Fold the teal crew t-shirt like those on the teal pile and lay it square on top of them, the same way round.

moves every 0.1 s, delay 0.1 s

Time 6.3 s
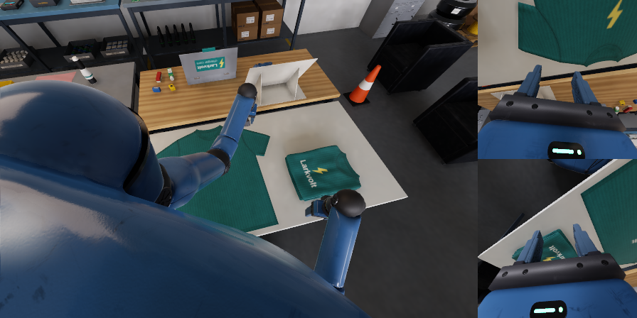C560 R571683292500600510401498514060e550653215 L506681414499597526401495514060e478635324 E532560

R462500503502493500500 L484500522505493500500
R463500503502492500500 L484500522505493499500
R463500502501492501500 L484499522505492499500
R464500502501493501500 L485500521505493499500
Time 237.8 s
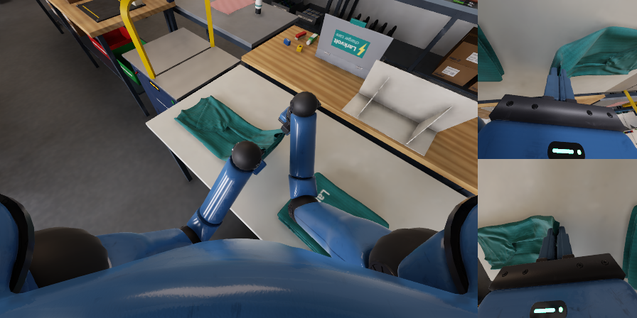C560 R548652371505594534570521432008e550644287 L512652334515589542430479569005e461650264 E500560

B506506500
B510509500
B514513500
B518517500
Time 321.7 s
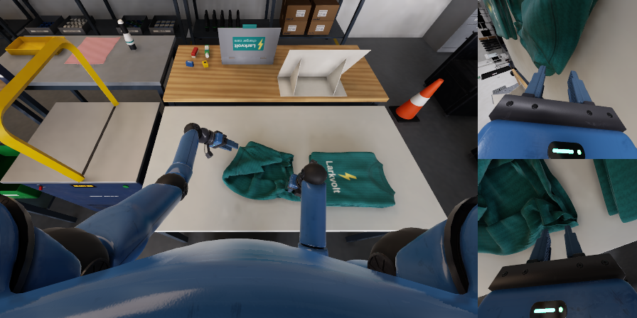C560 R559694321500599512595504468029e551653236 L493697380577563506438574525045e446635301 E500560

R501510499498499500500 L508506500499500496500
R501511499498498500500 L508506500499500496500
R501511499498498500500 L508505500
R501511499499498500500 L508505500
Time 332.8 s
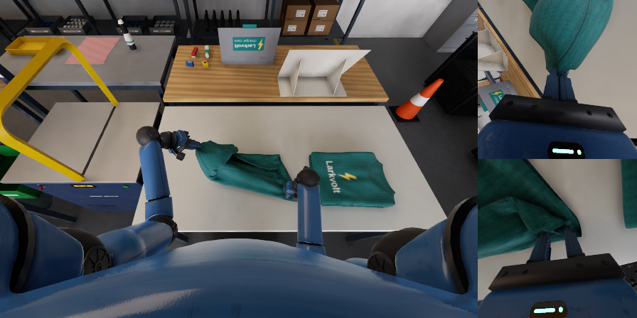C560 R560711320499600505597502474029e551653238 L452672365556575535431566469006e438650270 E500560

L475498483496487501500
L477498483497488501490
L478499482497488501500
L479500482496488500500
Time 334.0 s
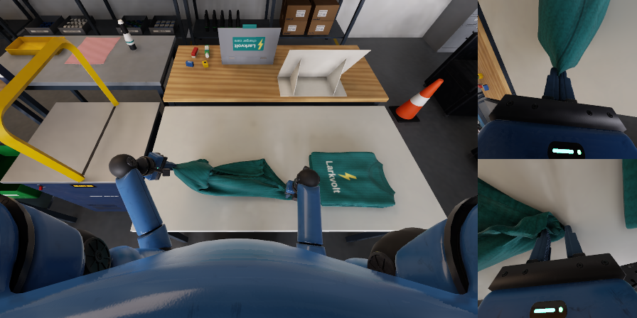C560 R560711320499600505597502474030e551653238 L427676341531584544461553425005e443653248 E500560

L495505491497494501500
L498501497
R501502500 L499500500
L499500501
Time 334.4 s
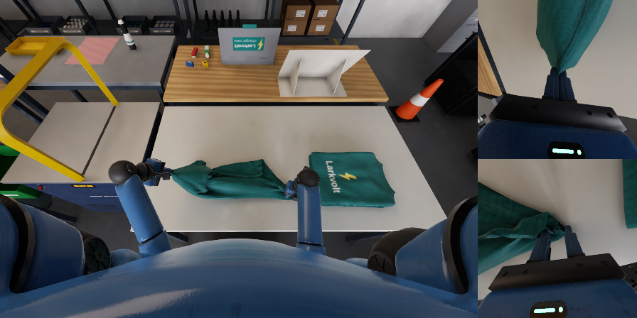C560 R560711320499600505597503474030e551653238 L425678337527586543468550419005e445653245 E500560

hold
hold
hold
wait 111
L499503496498498500500
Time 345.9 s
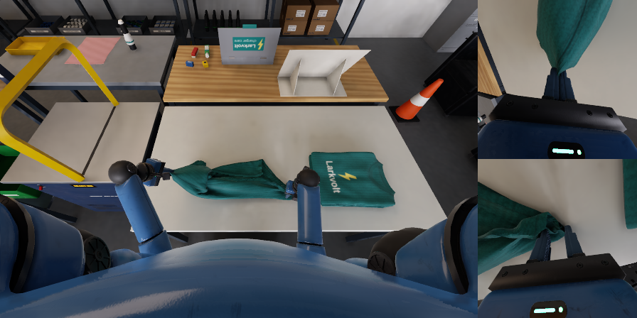C560 R560711320499600505597503474030e551653238 L425678337527586543468550419005e445653245 E500560

L499507491497497500500
L499510488496496500500
L499511488495495499500
L499512488494495499500
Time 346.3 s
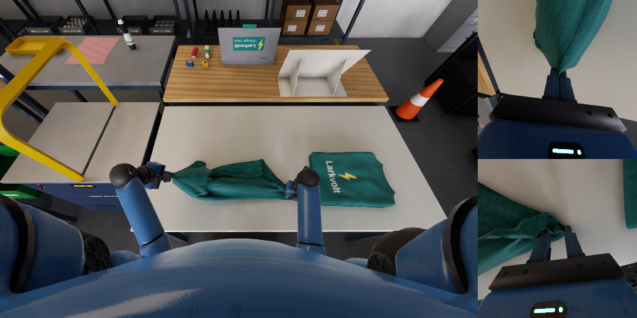C560 R560711320499600505597503474030e551653238 L424681333525588540471547416005e446653242 E500560

L499513487494495500500
L499514488494495500500
L498514488494495499500
L498515488494495499500
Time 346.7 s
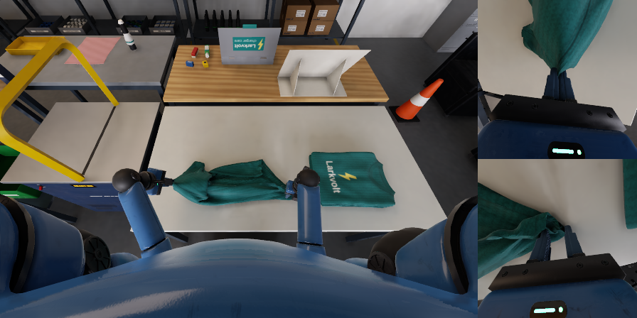C560 R560711320499600505597503474030e551653238 L424687328524591535479540411005e448653240 E500560

L499515490494495499500
L498516491494495500500
L498516491495495500500
L499516492495496500500
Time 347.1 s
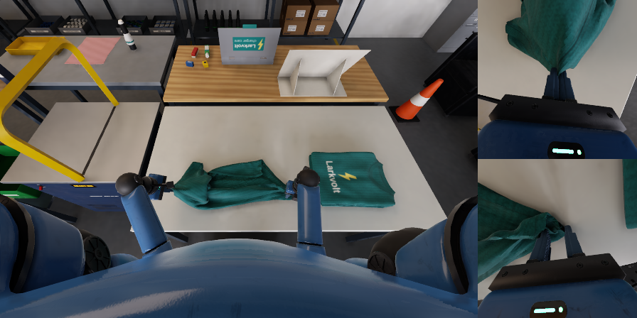C560 R560711320499600505597503474030e551653238 L423694323523593528486532406005e449653238 E500560

L498515492495496500500
L498515493496496500500
L498515494496496500500
L498514495496496500500
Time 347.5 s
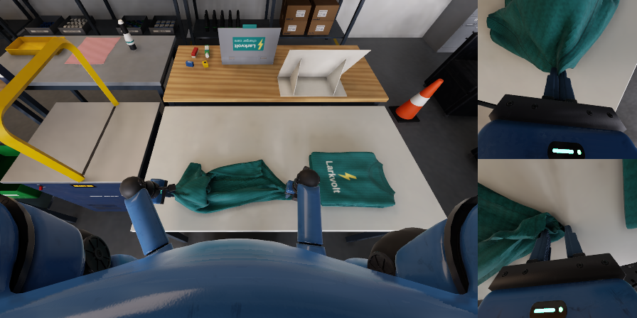C560 R560711320499600505597503474030e551653238 L423701319522595524492526404005e450653237 E500560

L498512497496497500500
L499507498498498500500
L500502499499499500500
hold
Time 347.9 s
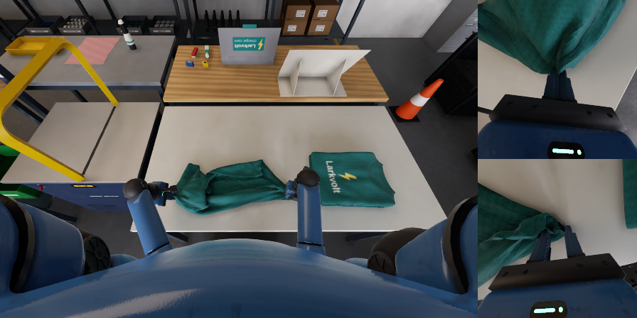C560 R560711320499600505597503474030e551653238 L422706318521596520496521402005e450653237 E500560

hold
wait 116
R501502499500500499520 L499500500500500500535
hold
hold
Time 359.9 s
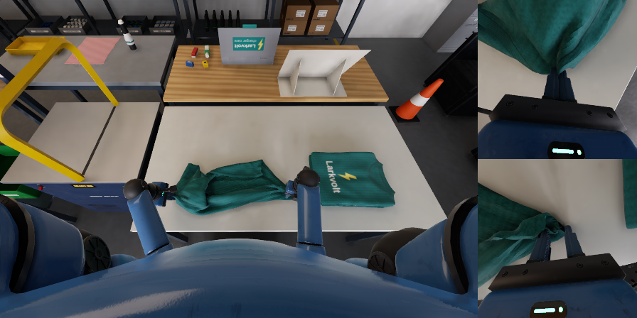C560 R560711320499600506597502474030e551653238 L422706318522596520496521402005e450653237 E500560

hold
R500502500
hold
hold
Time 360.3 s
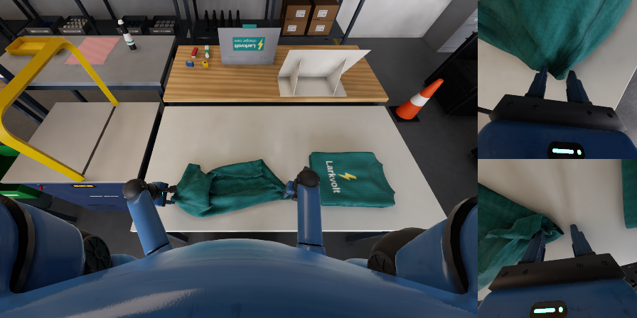C560 R560711320499600506597502474050e551653237 L422706318522596520496521402040e450653237 E500560

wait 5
R500500500 L500499500
R500495500 L499494499
R500491500 L498490498
R500487499 L498489498
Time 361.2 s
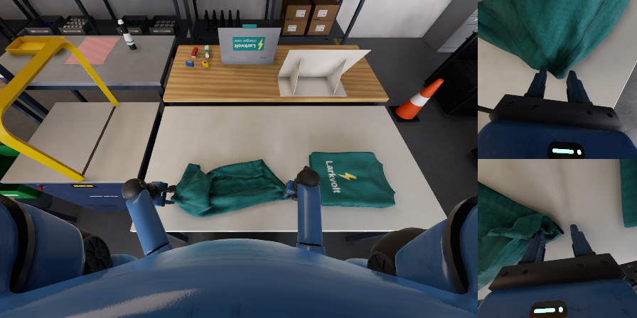C560 R560710320500600505597502474050e551653237 L422704317522596520497521402040e450653237 E500560

R500486499 L498489498500501501500
R500485499 L496489499501504503500
R500484499 L496488500501506504500
R500483499 L496487501501507505500
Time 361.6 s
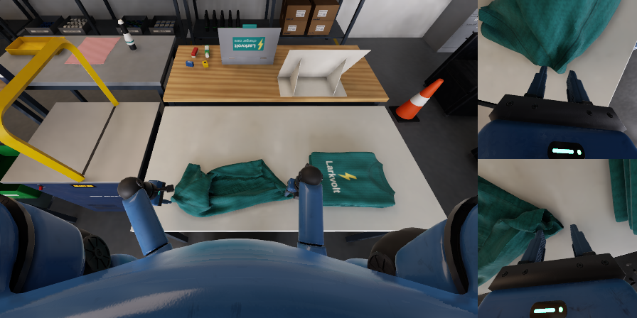C560 R560703319500600505597502474050e551653237 L420699317520596520492522403040e450653237 E500560

R500484500 L496488501502508505500
R500486500500502500500 L496488502502509505500
R499488501500505500500 L497488502502509506500
R497490504500508500500 L497489503502509506500
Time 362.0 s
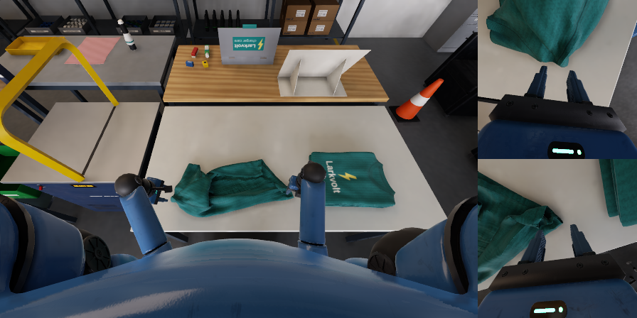C560 R560697319500600506596502472050e551653238 L418694317514597520478523405040e449653237 E500560

R496492507500510501500 L498492503501510506500
R493492511500511501500 L499493505501513505500
R491492514500511500500 L500494507502515503500
R489493516500511500500 L500495510502516502500
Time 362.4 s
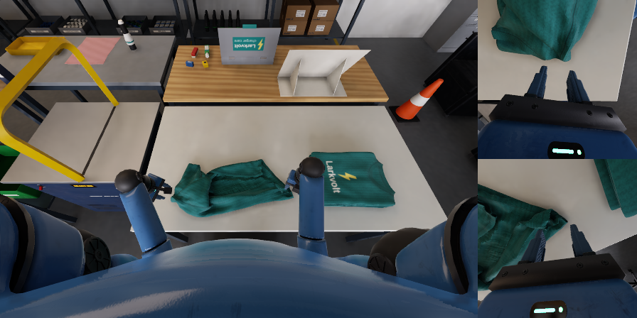C560 R558693323500600506590502457050e552653242 L418690319510597520460523411040e448653238 E500560

R488494517500511501500 L501495512501516502500
R487494519501512501500 L502495514501517502500
R486495520501512500500 L502495516501517502500
R486497519501511500500 L502495517501517503500
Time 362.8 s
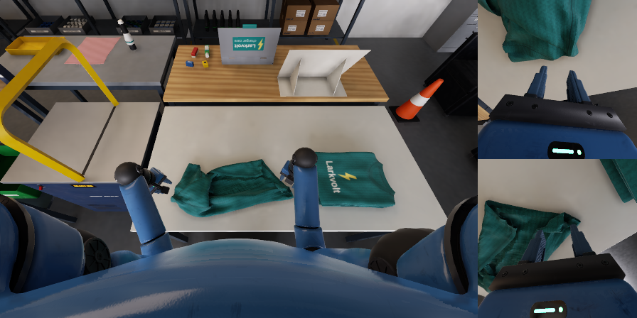C560 R552690331501600506581503442050e552653249 L418688325512597520438523425040e446653243 E500560

R487497518500511501500 L502496517501517503500
R488498517500511501500 L503497518502517502500
R489499516500511501500 L503498518502517502500
R489500515500511500500 L503498516501517503500
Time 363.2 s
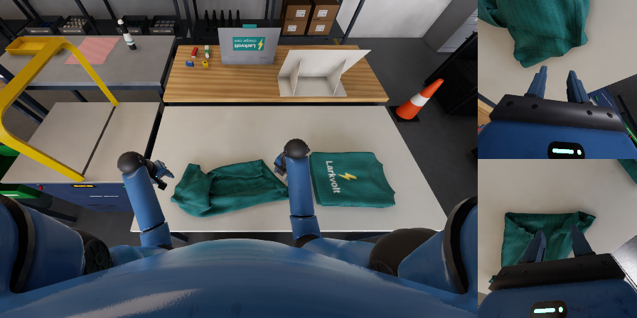C560 R546689339501600506570504429050e551653258 L420686333513597518419521445040e442653251 E500560

R489500515500511500500 L503499515501517503500
R488500514499510501500 L504500515501516502500
R488499514499510501500 L504500514501515501500
R489499514499510500500 L504499514501515501500
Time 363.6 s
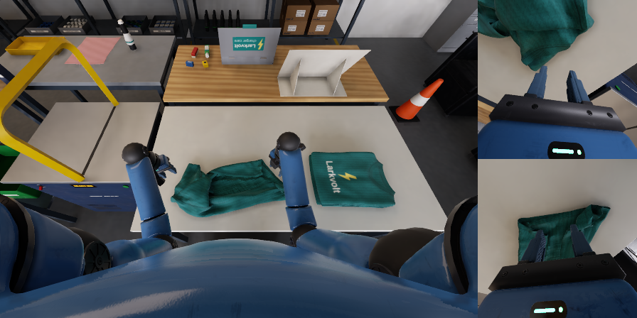C560 R541689346501600505557503418050e550651265 L421686340514598516407519468040e440652258 E500560

R489500513499510500500 L504499514501515501500
R489500513499510501500 L505500513500514501500
R489500514500509501500 L505501513500514501500
R489500513500509500500 L505501513501514501500
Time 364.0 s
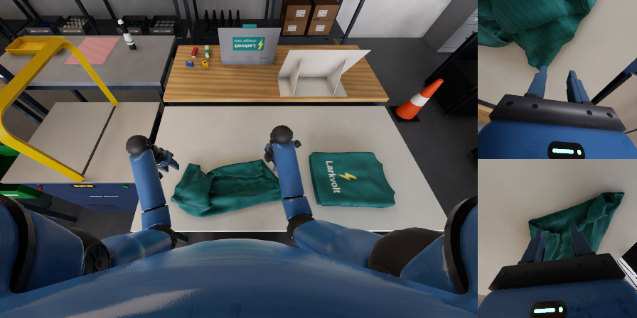C560 R536689352501600503544502410050e548649272 L423686346516598513402517489040e438651264 E500560

R489499512499509500500 L505501512501513501500
R489499512499509501500 L505501512501513501500
R489500512499509501500 L505501512501513501500
R490500512500508500500 L505501511500512501500
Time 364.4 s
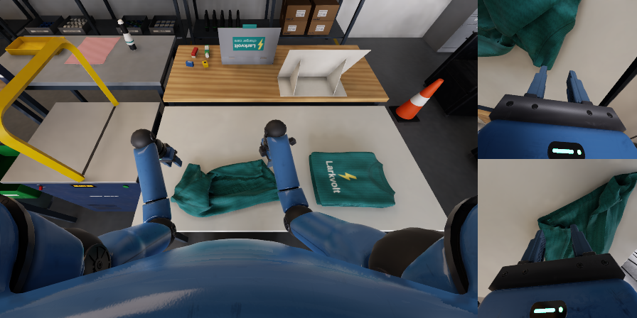C560 R531689358501600502531501405050e546647279 L425687351517598511402516511040e437650270 E500560

R490500511500508500500 L505501511500511501500
R490500510499508500500 L505502511501511501500
R490499510499508500500 L505502510501511501500
R491499510500507501500 L505502509500511501500
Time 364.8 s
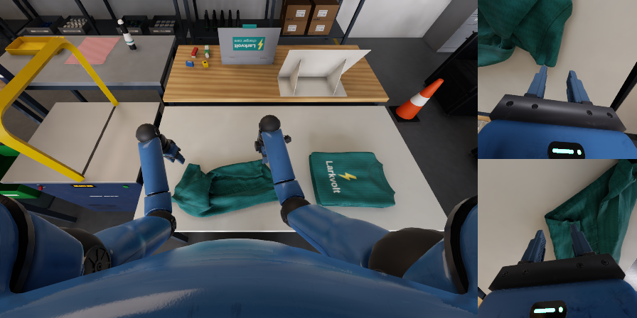C560 R527690362502600500519500402050e543644285 L428688356517598508405514528040e437648275 E500560

R493499508500506501500 L504502507500509501500
R496500504 L503501504
hold
hold
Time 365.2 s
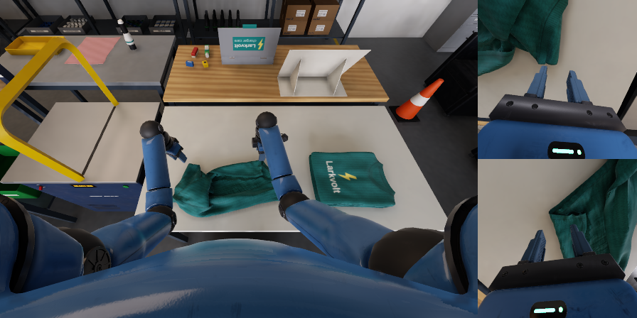C560 R524690365501600500512500401050e542642288 L429689359517598507408513537040e437647278 E500560

hold
hold
R499504500499499500490 L501504499499500500494
R498509501498499500500 L502509499498499501500
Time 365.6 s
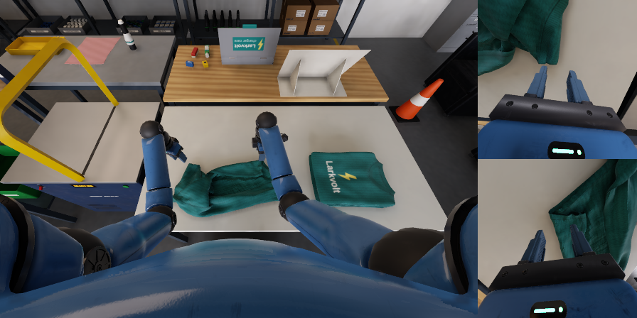C560 R524690365501600500512500401050e542642288 L429689359517598507408513537040e437647279 E500560

R497511502498498500500 L502512499498498501500
R496512502498498500500 L502513499497498501500
R496512502497498501500 L502513499497499501500
R497513502497497501500 L502513499497498501500
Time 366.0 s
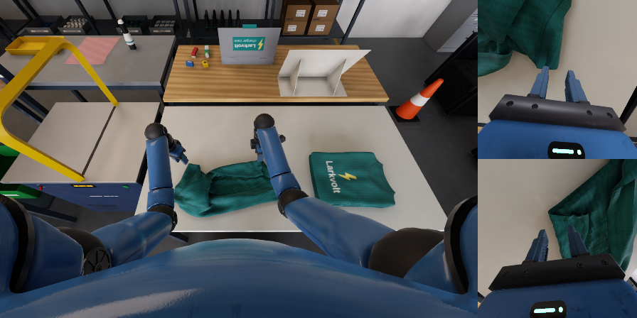C560 R523695366501600496515496401040e541641290 L430694359515599503407513535034e437647279 E500560

R498513501497497500500 L502514498497498502500
R498513501498498500500 L502515498497498502500
R498513501498498500500 L501515499498499501500
R499514500498499500500 L501514499498499501500
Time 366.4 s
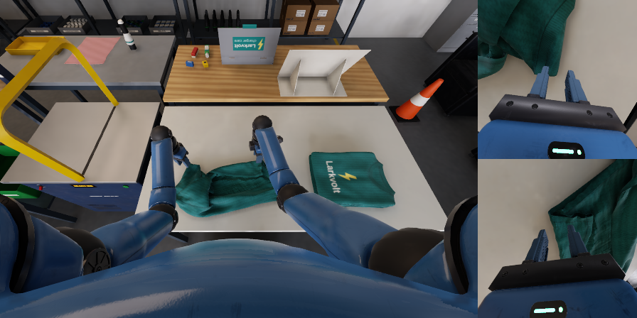C560 R522701367500600492518492402040e540639294 L431701358513599499406513531034e438647280 E500560

R499513500498499501500 L501513499
R499512500 L501512499499499500500
R500511500499499500500 L501511500
R500510500 L500510500
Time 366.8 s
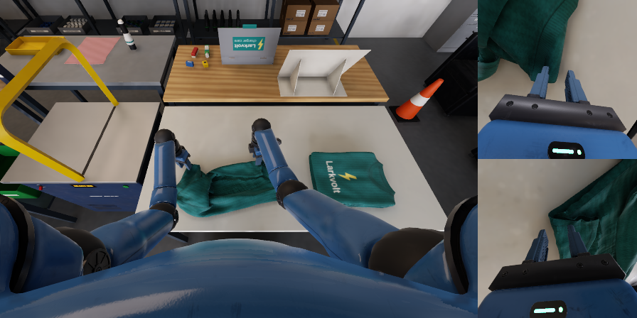C560 R521707367500599489520489403040e540637296 L431707358512599497405513530034e438646281 E500560

R500505500 L500506500
hold
hold
hold
hold
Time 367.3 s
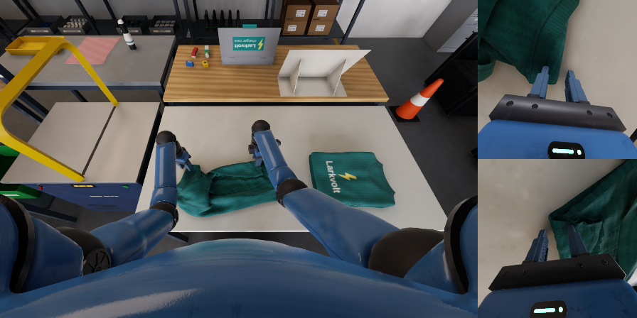C560 R521709367500599488520489403040e540636297 L432709358512599497405513530034e438646281 E500560

R500500500
R500501500
L500501499
R500501499 L500502499
hold
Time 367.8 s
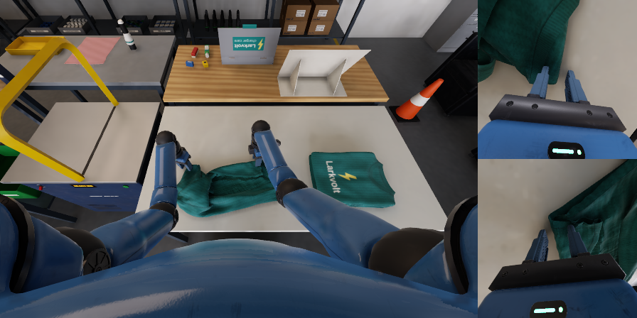C560 R521709367500599488520489403040e540636297 L432709358512599497405513530034e438646281 E500560

R500501500 L500501500
R500501500
R500501500 L500501500
R500501500 L501501500
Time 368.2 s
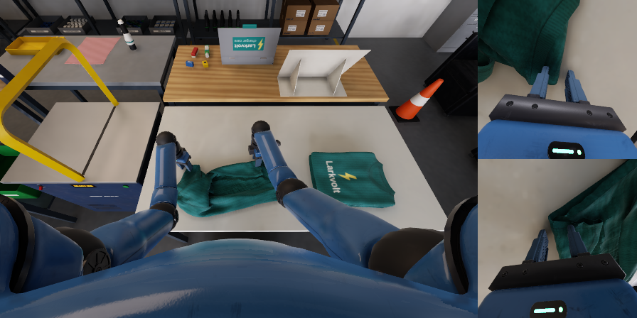C560 R521710367500599488520489403040e540636297 L432710358512599497405513530034e438646281 E500560

R500501500 L501501500
L500501500
R500501499 L500501500
R500502499 L500501500
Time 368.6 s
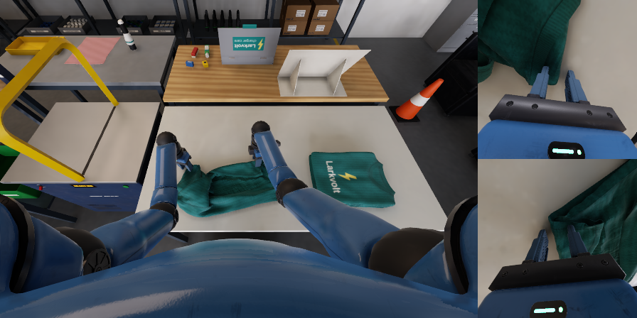C560 R521710367500599488520489403040e540636297 L432711358512599497405513530034e438646281 E500560

L500501500
hold
hold
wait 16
R500501500 L500501499
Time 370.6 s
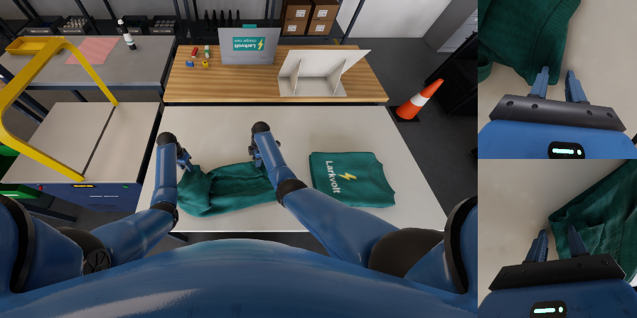C560 R521711367500599488520489403040e540636297 L432711358512599497405513530034e438646281 E500560

R500502500
R500502500 L500502500
hold
R500503500
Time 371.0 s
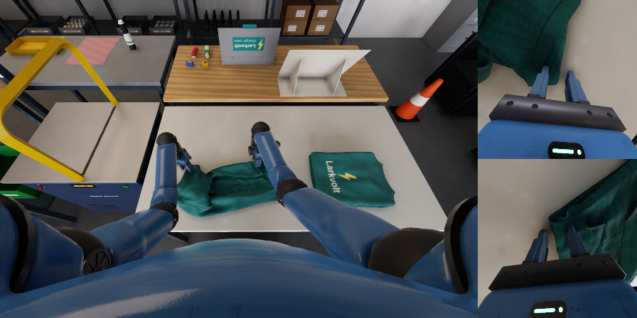C560 R521711367500599489520489403040e540636298 L432711358512599497405513530034e438646281 E500560

R500503499499500500500 L501502500
hold
hold
hold
R500504499 L501503500
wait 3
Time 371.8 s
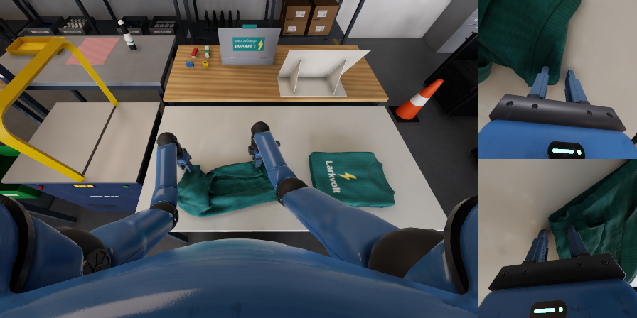C560 R521711367500599489520489403040e539636298 L432711358512599497405512530034e438646282 E500560

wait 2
R500504499499500500497 L501503500500500500497
hold
L501502500499500499496
R500503499
R500503499499500500496
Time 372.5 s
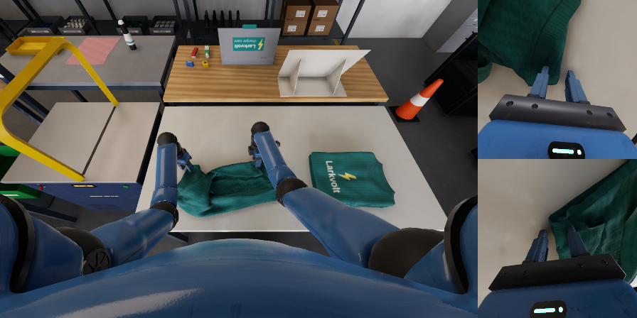C560 R521711367501599489520489403040e539636298 L432711358512599497405513530030e438646282 E500560

L500502500500500500497
R500503499500500501497
L500502500500500500497
R500503499499500500497
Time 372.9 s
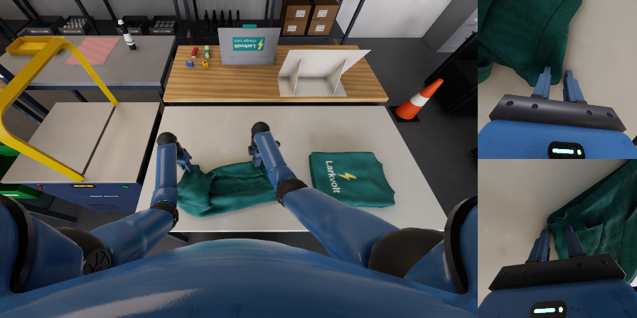C560 R521711367500599489520489403033e539636298 L432711358512599496405513530025e438646282 E500560

L500502500500500500497
R500503500499500500497
L500502500500500500497
R500503500500500500497
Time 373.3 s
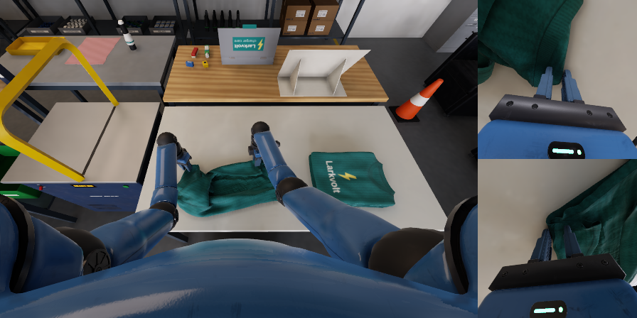C560 R521712367500599488520488403027e539636299 L432711358513599497405513530019e438646282 E500560

L499503501500500501497
R500504500500500500497
L500503500500500500497
R500504500500500500497
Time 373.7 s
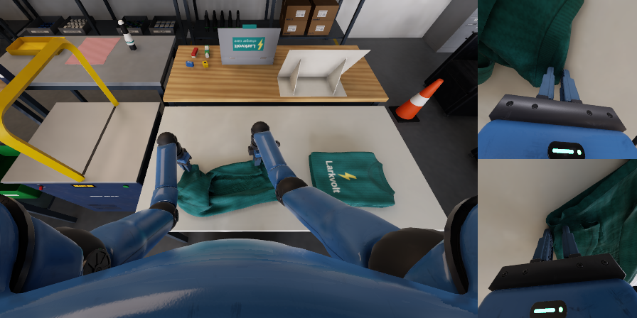C560 R521712367500599488520488403022e539636299 L432711358512599497405513530014e438646282 E500560

L499503501500500501497
R500504500500500500497
L500503500500500500497
R500504500501500501497
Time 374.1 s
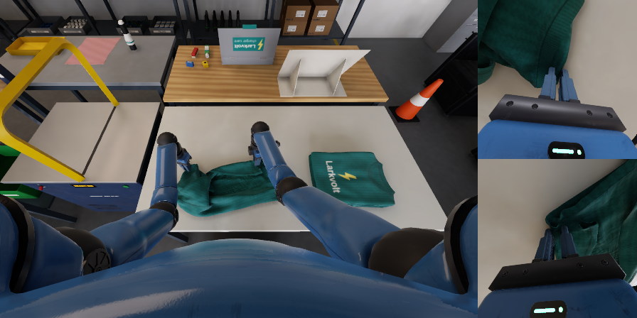C560 R521712367501599487520488403017e539636299 L432711358512599497405513530010e438646282 E500560

L500503500500500500497
R500504500500500500497
hold
hold
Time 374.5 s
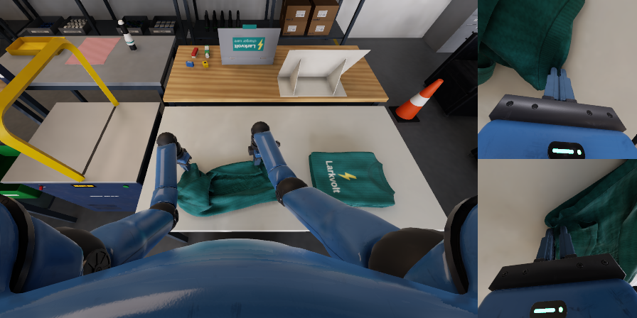C560 R521711367500599488520488403014e539636299 L432711358513599497405513530005e438646282 E500560

hold
L500504500
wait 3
R500505500 L500503501
hold
hold
L500504500
R500504500
L500503500
R500505500500500500497
R500505500500500500508
R500504500
hold
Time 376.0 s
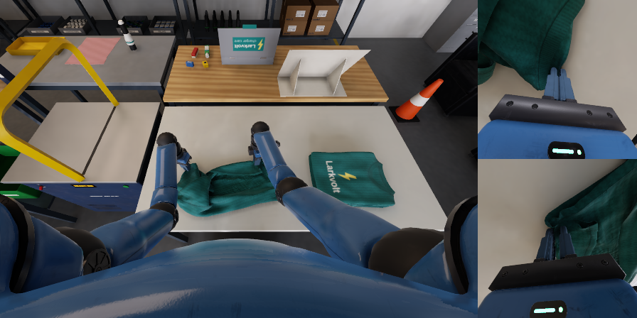C560 R521711367501599488520488403014e539636299 L432711358513599497405513530005e438646282 E500560

R500505500500500501508
L500504500
R500504500500500500508
R500504500500500500508
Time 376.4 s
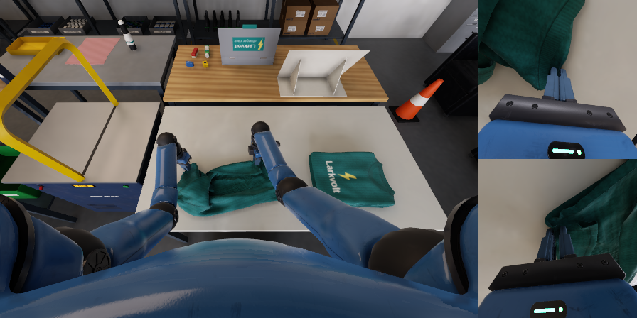C560 R521711367500599488520488403012e539636299 L432711358513599497405513530005e438646282 E500560

L500503501
hold
hold
hold
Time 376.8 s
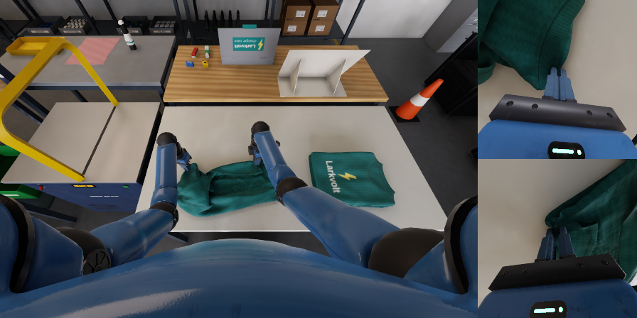C560 R521711367500599488520488403011e539636299 L432711358513599497405513530005e438646282 E500560

L500504500
hold
L500503500
hold
hold
R500504500500500500490
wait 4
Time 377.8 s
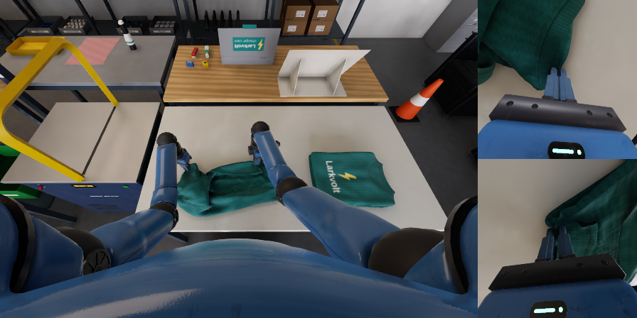C560 R521711367500599488520488403007e539636299 L432711358513599497405513530005e438646282 E500560

hold
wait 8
L500502501
R502502500 L500498502499498501500
R503500500 L501494502499496501500
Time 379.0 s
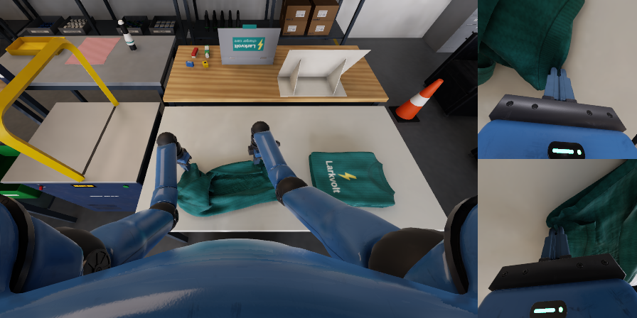C560 R521711367500599488520488403003e539636299 L432711358512599497405513529005e438646282 E500560

R503498501 L501490503500496500500
R503496501 L501488503500496500500
R503495501 L501488503500496501500
R502495501501501500500 L501488503500496501500
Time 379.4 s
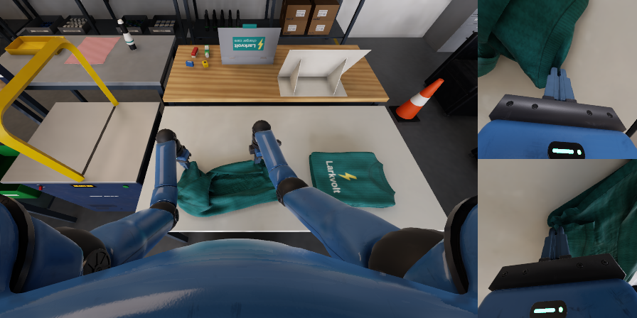C560 R522710367500599488520488403002e540636298 L432707359512599497403512523004e438646281 E500560

R502495501 L501488503500496500500
R502496501 L501490503500497500500
R501497501 L501494501499498500500
L500498500
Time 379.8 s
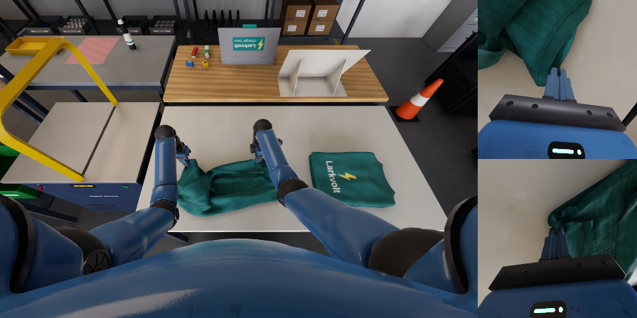C560 R523708367500599488519489403002e540636297 L433702360511599498402512518004e438646282 E500560

hold
hold
hold
R503499501500501500500 L501496502501498500500
R506497503 L502493503501495500500
